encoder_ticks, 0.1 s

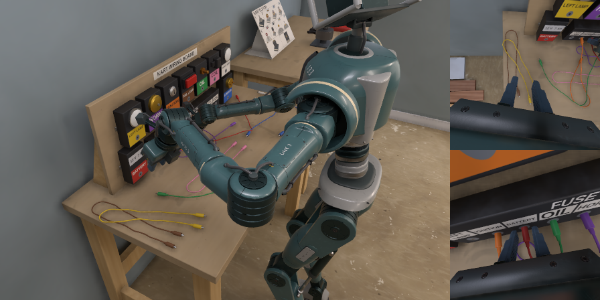R joints 45 1 -55 60 2 -61 55, 641 -15 71, 68 0 -73, -2 -100 -1, 28. L joints 84 88 -83 121 80 -63 21, 442 369 274, 48 -12 -87, -25 -97 0, 28. Torso joints 456. Base. Camera -90 954 882, 38 -71 -59, -88 -47 -1
2559,2055,1427,2735,2070,1353,2673,28,3005,3053,1102,3424,2962,1329,2284,28,456,0,0,2048

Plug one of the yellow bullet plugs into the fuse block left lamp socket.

2554,2063,1428,2759,2070,1338,2673,28,2993,3051,1095,3412,2974,1358,2234,28,456,0,0,2048
